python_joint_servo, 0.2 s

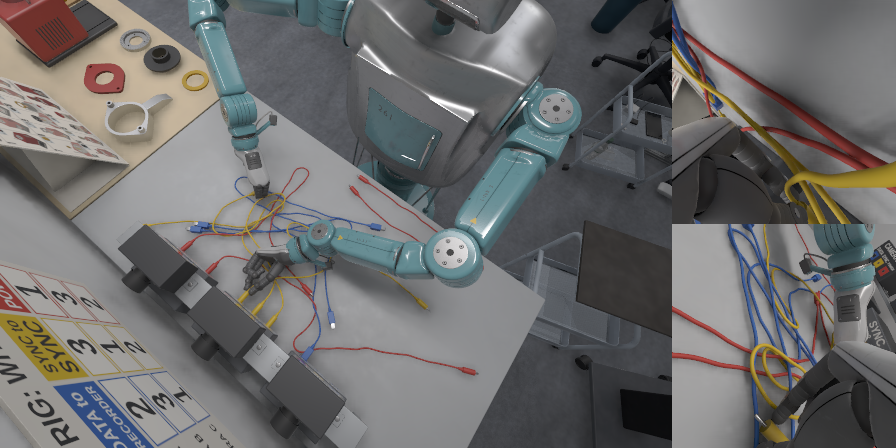R joints 108 68 -124 126 56 -29 9, 451 -225 17, 15 -9 -98, 49 87 0, 10, tips 14 28 125, 15 62 125, 6 44 74. L joints 89 9 -114 81 -9 -41 10, 659 -49 33, 97 8 -22, 0 95 32, 0, tips 15 -38 125, 16 -56 126, 7 -44 70. Torso joints 195. Base. Camera 659 174 809, -31 -20 -93, -62 78 4
right.servo_j([1.877, 1.186, -2.156, 2.194, 0.975, -0.512, 0.163])
right.gripper.move(0.010)
right.move_thumb(0.014, 0.028, 0.125)
right.move_index(0.015, 0.062, 0.125)
right.move_middle(0.006, 0.044, 0.074)
left.servo_j([1.559, 0.158, -1.987, 1.411, -0.158, -0.708, 0.173])
left.gripper.move(0.000)
left.move_thumb(0.015, -0.038, 0.125)
left.move_index(0.016, -0.056, 0.126)
left.move_middle(0.007, -0.044, 0.070)
torso.move(0.195)
base.move(0.000, 0.000, 0.000)

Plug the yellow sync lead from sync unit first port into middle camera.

right.servo_j([1.869, 1.184, -2.159, 2.184, 0.972, -0.496, 0.160])
right.gripper.move(0.009)
right.move_thumb(0.015, 0.027, 0.124)
right.move_index(0.015, 0.058, 0.126)
right.move_middle(0.006, 0.043, 0.074)
left.servo_j([1.560, 0.157, -1.987, 1.408, -0.156, -0.705, 0.173])
left.move_thumb(0.016, -0.042, 0.124)
left.move_index(0.016, -0.054, 0.125)
left.move_middle(0.007, -0.044, 0.072)
